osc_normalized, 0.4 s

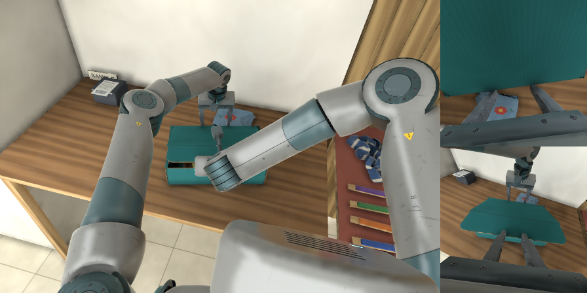R 562 178 196, 70 20 -68, 27 -96 0, 43. L 848 257 86, 18 5 -98, -27 96 0, 90. Base. Camera -14 57 840, 70 14 -70, 23 -97 3

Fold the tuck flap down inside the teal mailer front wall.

[0.019, 0.004, -0.047, 0.017, -0.044, -0.011, 0.32, 0.000, 0.000, 0.000, 0.000, 0.000, 0.000, -0.40, 0.000, 0.000, 0.000]
